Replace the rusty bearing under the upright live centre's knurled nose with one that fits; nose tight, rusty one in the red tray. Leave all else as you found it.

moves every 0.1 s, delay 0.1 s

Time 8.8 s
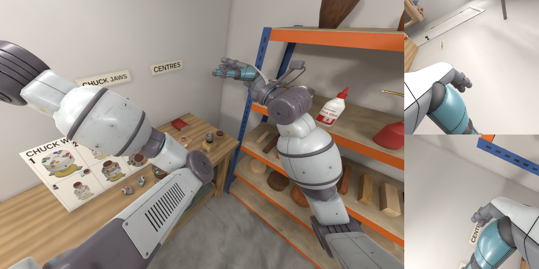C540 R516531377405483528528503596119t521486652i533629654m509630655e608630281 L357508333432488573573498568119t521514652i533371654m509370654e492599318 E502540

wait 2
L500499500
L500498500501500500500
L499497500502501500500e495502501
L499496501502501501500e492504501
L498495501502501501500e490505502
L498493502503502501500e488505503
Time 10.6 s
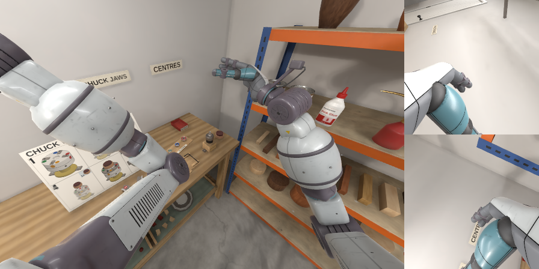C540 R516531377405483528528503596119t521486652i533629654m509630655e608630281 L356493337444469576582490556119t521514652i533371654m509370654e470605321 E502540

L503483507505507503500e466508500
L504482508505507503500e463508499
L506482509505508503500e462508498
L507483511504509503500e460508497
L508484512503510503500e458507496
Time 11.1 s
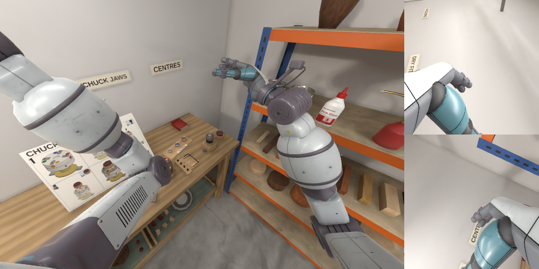C540 R516531378405483528528503596119t521486652i533629654m509630655e608630281 L358484341454460579588489546119t521514652i533371654m509370654e453609322 E502540

L509484513502510503500e457506495
L509486514502510503500e456506493
L511488516501510503500e455505491
L513490517500511503500e453504490
L514492518498511503500e452502489
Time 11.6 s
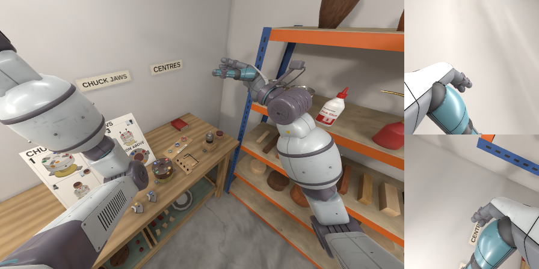C540 R516532378405483528528503596119t521486652i533629654m509630655e608630281 L364476350471454584596492528119t521514652i533371654m509370654e432612319 E502540

L514495519497511503500e452501487
L514497520496510502500e452499484
L513501520495510503500e451499481
L513504520493509504500e451499478
L513510520492507506500e451501474
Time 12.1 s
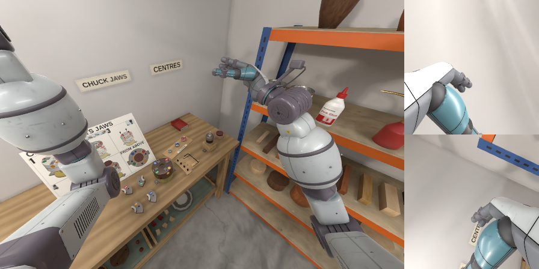C540 R516531378405483528528503596119t521486652i533629654m509630655e608630281 L372475360489458590599498511119t521514652i533371654m509370654e408612312 E502540

L512511519492504510500e451502470
L511516519491502515500e451506464
R500500500 L511519518491500520500e452507458
L513520515492498525500e456508453
L516522513493497529500e461509451
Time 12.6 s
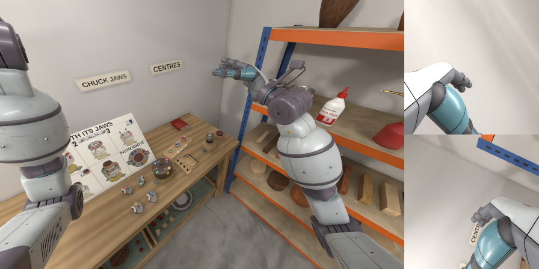C540 R517531377405483528528503596119t521486652i533629654m509630655e608630281 L379483370500472596597523507119t521514652i533371654m509370654e385614296 E502540

L520523512493498531500
L525526513494499532500
L530530513494500533500
L539540517492502536500
L554554526490504540500
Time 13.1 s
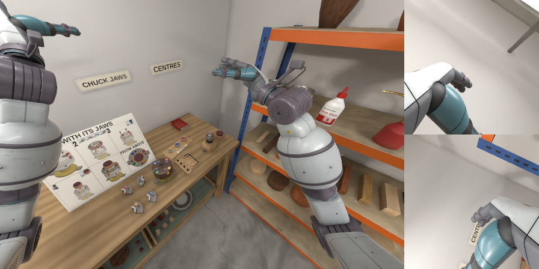C540 R517531377405483528528503596119t521486652i533629654m509630655e608630281 L392497377508486599570571504119t521514652i533371654m509370654e367617272 E502540

L564567535487507539500
L564570540486508531500
L555562538486507522500
L548556534487506517500
L542553530488505515500e493481513
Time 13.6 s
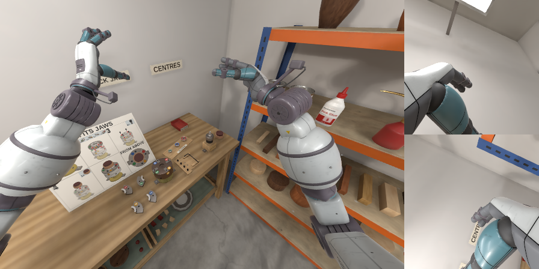C540 R516531377405483528528503596119t521486652i533629654m509630655e608630281 L421530395518516597523595480119t521514652i533370654m509370654e356610262 E502540

L537553526488504515500e493480514
L532553522489503515500e493480513
L528554519489503515500e494481512
L525554517490503515500e494481511
L521553514490503514500e495481511
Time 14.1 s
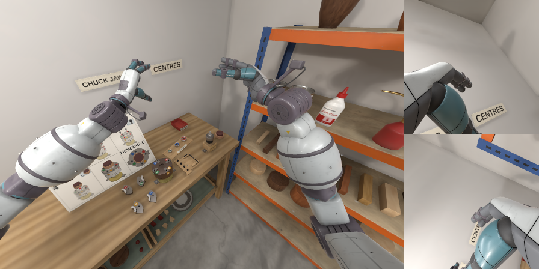C540 R516531377405483528528503596119t521486652i533629654m509630655e608630281 L438558407515539591497592461119t521514652i533370654m509370654e354602269 E502540

L517552511490502513500e495482510
L513548508490503512500e494481509
L511545505490503511500e494480508
L508541502489504509500e493479507
L506534500489504506500e493478506
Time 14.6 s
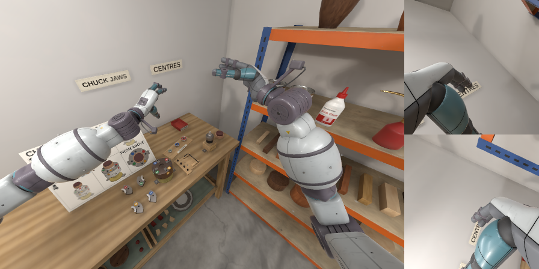C540 R516531377405483528528503596119t521486652i533629654m509630655e608630281 L445585411508556583477582447119t521514652i533371654m509370654e352594274 E502540

L503529498489503503500e493479505
L502522497490503501500e493479504
L501518496490503499500e493480503
L500514495490502498500e494482502
L499511495491502498500e494483501
